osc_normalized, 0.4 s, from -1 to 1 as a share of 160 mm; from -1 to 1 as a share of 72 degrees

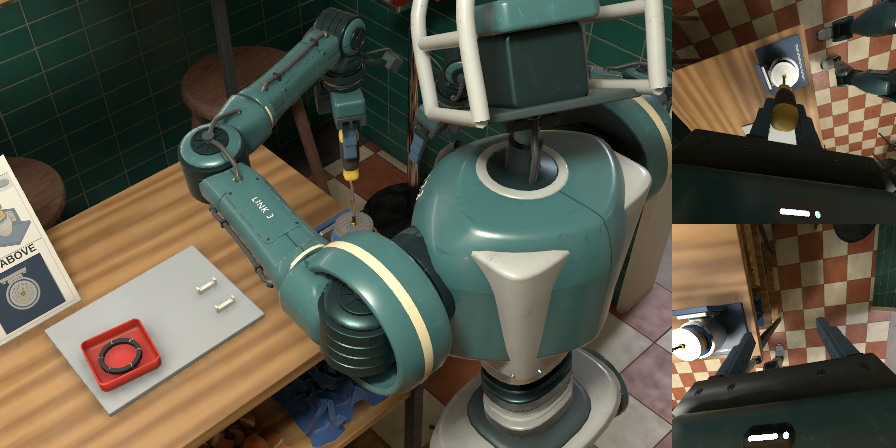R 447 -300 190, 28 3 -96, 8 -100 -1, 86. L 438 -89 312, -1 -1 -100, -86 51 1, 29. Base. Camera -403 612 1172, 57 -45 -69, -66 -75 -5

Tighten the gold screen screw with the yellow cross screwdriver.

[0.000, 0.000, 0.000, 0.000, 0.000, 0.000, -0.56, 0.001, -0.004, -0.015, -0.005, -0.001, -0.421, 1.00, 0.000, 0.000, 0.000]
